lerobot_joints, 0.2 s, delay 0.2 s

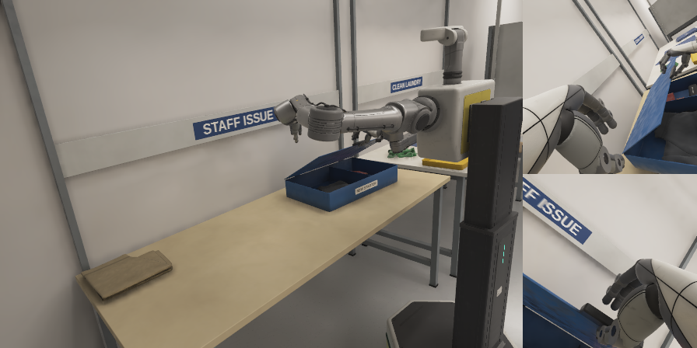R joints 48 46 -79 128 -30 -91 95, 602 -107 1120, 72 0 -70, 70 0 72, 32, tips 15 26 134, 25 74 135, 6 75 136, -11 75 131. L joints 21 94 -11 118 123 -37 -28, 574 356 1242, 27 -33 -91, -58 70 -42, 39, tips 14 -23 134, 25 -78 135, 7 -79 135, -12 -79 131. Torso joints 847. Base. Camera -600 1390 1549, 79 -54 -29, -59 -80 -11
{"right_j1.pos": 47.7, "right_j2.pos": 46.2, "right_j3.pos": -79.4, "right_j4.pos": 127.6, "right_j5.pos": -29.7, "right_j6.pos": -90.6, "right_j7.pos": 95.2, "right_grip.pos": 31, "right_thumb_x.pos": 14.6, "right_thumb_y.pos": 26.5, "right_thumb_z.pos": 134.2, "right_index_x.pos": 24.6, "right_index_y.pos": 74.4, "right_index_z.pos": 135.4, "right_middle_x.pos": 6.4, "right_middle_y.pos": 74.8, "right_middle_z.pos": 135.5, "right_ring_x.pos": -11.1, "right_ring_y.pos": 75.1, "right_ring_z.pos": 131.4, "left_j1.pos": 20.9, "left_j2.pos": 94.0, "left_j3.pos": -11.0, "left_j4.pos": 118.4, "left_j5.pos": 123.1, "left_j6.pos": -37.1, "left_j7.pos": -28.0, "left_grip.pos": 38, "left_thumb_x.pos": 14.0, "left_thumb_y.pos": -23.2, "left_thumb_z.pos": 134.3, "left_index_x.pos": 24.9, "left_index_y.pos": -78.3, "left_index_z.pos": 135.4, "left_middle_x.pos": 6.6, "left_middle_y.pos": -78.5, "left_middle_z.pos": 135.2, "left_ring_x.pos": -11.8, "left_ring_y.pos": -79.2, "left_ring_z.pos": 131.3, "t1.pos": 847.4, "forward.pos": 0.0, "left.pos": 0.0, "turn_left.pos": 0.0}

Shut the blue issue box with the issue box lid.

{"right_j1.pos": 43.0, "right_j2.pos": 45.0, "right_j3.pos": -84.6, "right_j4.pos": 124.9, "right_j5.pos": -38.7, "right_j6.pos": -91.0, "right_j7.pos": 99.2, "right_grip.pos": 16, "right_thumb_x.pos": 15.2, "right_thumb_y.pos": 31.0, "right_thumb_z.pos": 133.6, "right_index_x.pos": 24.6, "right_index_y.pos": 74.6, "right_index_z.pos": 135.5, "right_middle_x.pos": 6.4, "right_middle_y.pos": 74.7, "right_middle_z.pos": 135.6, "right_ring_x.pos": -11.1, "right_ring_y.pos": 75.4, "right_ring_z.pos": 131.3, "left_j1.pos": 20.9, "left_j2.pos": 94.1, "left_j3.pos": -11.0, "left_j4.pos": 118.4, "left_j5.pos": 123.1, "left_j6.pos": -37.1, "left_j7.pos": -28.0, "left_grip.pos": 38, "left_thumb_x.pos": 13.5, "left_thumb_y.pos": -23.1, "left_thumb_z.pos": 134.3, "left_index_x.pos": 24.9, "left_index_y.pos": -78.4, "left_index_z.pos": 135.4, "left_middle_x.pos": 6.5, "left_middle_y.pos": -78.5, "left_middle_z.pos": 135.2, "left_ring_x.pos": -11.8, "left_ring_y.pos": -79.2, "left_ring_z.pos": 131.3, "t1.pos": 847.3, "forward.pos": 0.0, "left.pos": 0.0, "turn_left.pos": 0.0}
